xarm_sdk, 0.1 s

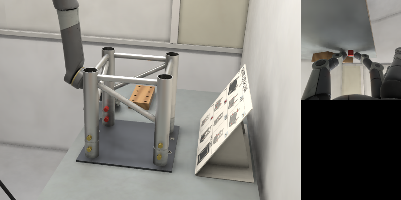R 576 404 22, 39 66 -64, -84 54 4, 21, tips 0 -25 176, 30 124 157, 0 20 179, -30 125 157. Base. Camera 873 -1245 775, -7 91 -41, 99 9 4
arm.set_servo_cartesian([576.4, 403.9, 22.0, 176.9, 49.9, -124.9])
arm.set_gripper_position(117)
arm.move_thumb(0.0, -24.6, 175.9)
arm.move_index(30.3, 124.0, 157.4)
arm.move_middle(0.0, 19.7, 178.6)
arm.move_ring(-30.3, 124.9, 156.8)
base.move(0.0, 0.0, 0.0)

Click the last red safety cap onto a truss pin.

arm.set_servo_cartesian([575.8, 403.7, 19.4, 176.9, 49.8, -124.9])
arm.set_gripper_position(16)
arm.move_thumb(0.0, -19.6, 175.9)
arm.move_index(30.3, 125.1, 157.3)
arm.move_middle(0.0, 16.7, 177.6)
arm.move_ring(-30.3, 125.0, 157.0)
